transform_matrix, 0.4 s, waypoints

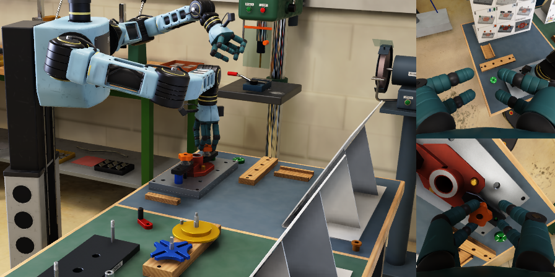R 424 66 84, -1 0 -100, -36 93 0, 27, tips 21 -16 128, 19 27 131, -19 27 131, -19 -21 130. L 509 241 331, 56 -49 -67, -65 -76 0, 29, tips 19 23 109, 19 -23 109, -19 -23 109, -19 22 109. Base. Camera 508 -1756 655, -4 96 -29, 100 5 3
right matrix: -0.935 -0.355 -0.006 0.424 -0.355 0.935 -0.001 0.066 0.006 0.002 -1.000 0.084; gripper: 0.027; thumb: 0.021 -0.016 0.128; index: 0.019 0.027 0.131; middle: -0.019 0.027 0.131; ring: -0.019 -0.021 0.130
left matrix: 0.506 -0.654 0.562 0.509 -0.434 -0.757 -0.489 0.241 0.745 0.003 -0.667 0.331; gripper: 0.029; thumb: 0.019 0.023 0.109; index: 0.019 -0.023 0.109; middle: -0.019 -0.023 0.109; ring: -0.019 0.022 0.109
base: 0.000 0.000 0.000

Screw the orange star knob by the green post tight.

right matrix: -0.933 -0.359 0.000 0.427 -0.359 0.933 -0.003 0.057 0.001 -0.003 -1.000 0.084; gripper: 0.055; thumb: 0.017 -0.041 0.132; index: 0.019 0.029 0.131; middle: -0.019 0.029 0.132; ring: -0.019 -0.037 0.132
left matrix: 0.503 -0.660 0.558 0.510 -0.445 -0.751 -0.487 0.235 0.741 -0.003 -0.671 0.332; thumb: 0.019 0.022 0.109; middle: -0.019 -0.023 0.110; ring: -0.019 0.023 0.110
base: 0.000 -0.001 -0.003
